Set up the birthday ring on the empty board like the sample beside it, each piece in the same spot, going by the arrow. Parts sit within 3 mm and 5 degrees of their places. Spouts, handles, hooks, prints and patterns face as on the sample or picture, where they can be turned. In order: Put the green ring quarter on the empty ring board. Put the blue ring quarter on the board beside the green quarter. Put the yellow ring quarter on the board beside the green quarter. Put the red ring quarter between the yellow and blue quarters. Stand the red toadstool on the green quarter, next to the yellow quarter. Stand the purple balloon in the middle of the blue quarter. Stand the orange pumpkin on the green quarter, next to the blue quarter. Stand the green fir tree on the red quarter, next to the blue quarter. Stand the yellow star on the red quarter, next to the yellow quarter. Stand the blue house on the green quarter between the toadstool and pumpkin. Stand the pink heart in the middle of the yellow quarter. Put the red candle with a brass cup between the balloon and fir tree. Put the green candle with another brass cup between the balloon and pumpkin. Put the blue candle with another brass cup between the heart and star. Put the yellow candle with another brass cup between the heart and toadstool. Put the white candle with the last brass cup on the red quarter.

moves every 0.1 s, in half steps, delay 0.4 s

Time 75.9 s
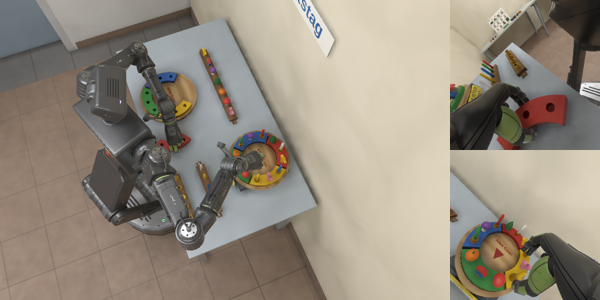C569 R531869375504600504583495555060t515509625i524584626m506584625r490540566l479539560e474810292 L441921417501600498473503596048t515485624i524422626m506421626r490460566l479461560e400858507

Lt500490499i499505499m500505499r500499498l500499498
Lt501483497i499508498m500507497r500500497l501500497
Lt501482497m500508498r500500497l501499497
L498494501t501481497i499509499m500509498r500500497l501499497
L498486501t501482497r500500497
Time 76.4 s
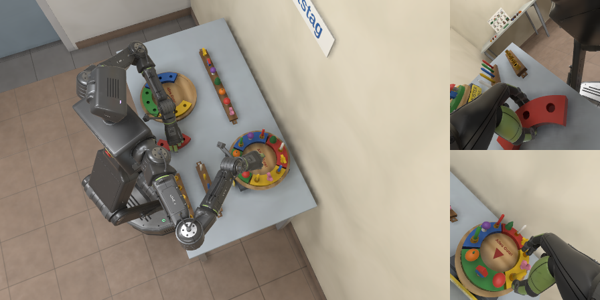C569 R531869375504600504583495555060t515509625i524584626m506584625r490540566l479539560e474810292 L441921417501600498473503596046t515485625i524424626m506424626r490460566l479461560e400857507

L498474501r500500497l500500498
L499464503r500500497l500500498
L505456511502492499500
L509450525500484500500t501484497r500499497l500499498e490468518
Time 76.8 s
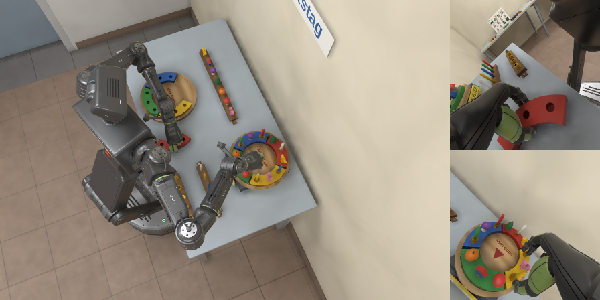C569 R531869375504600504583495555060t515509625i524584626m506584625r490540566l479539560e474810292 L441921418501600498473503596044t515483624i524424625m506424625r490460562l479460556e400857507

L517448546500472500500m500508498l500499498
L526452564500458500500t501485497i499508498
L530458578500450500500r500499499l500499499
L529470581500448500500i499508499l500499499
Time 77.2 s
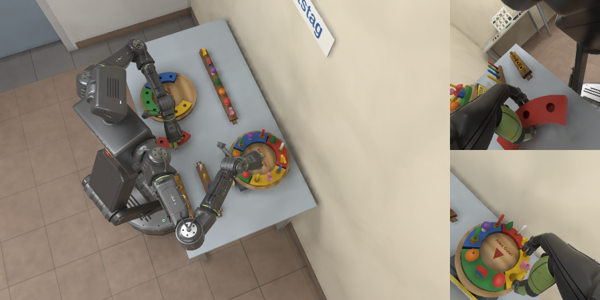C569 R531869375504600504583495555060t515509625i524584626m506584625r490540566l479539560e474810292 L442913419501600498469502595043t515483624i524425626m506424625r490460559l479460553e400854509

L527476582500446500500
L524482581500448500500t501482497i499509499m499508498r500499499
L521486583502448499500
L518490586502446499500r499499499
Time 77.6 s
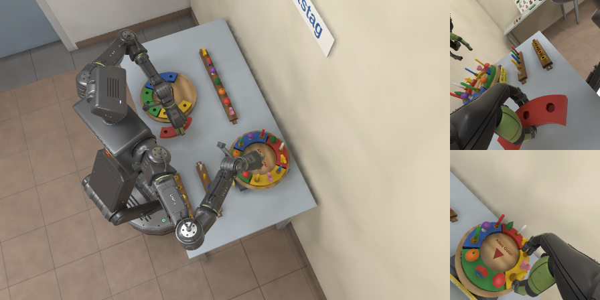C569 R531869376504600504583495555060t515509625i524584626m506584625r490540566l479539560e474810293 L448903434502600498441503581044t515483624i524425625m507424625r490459557l478459551e391848515

L515492585500448500500t501483497
L510492585500448500500t501484497i499508498
L507494587502446499500
L504496587502448499500e469496503
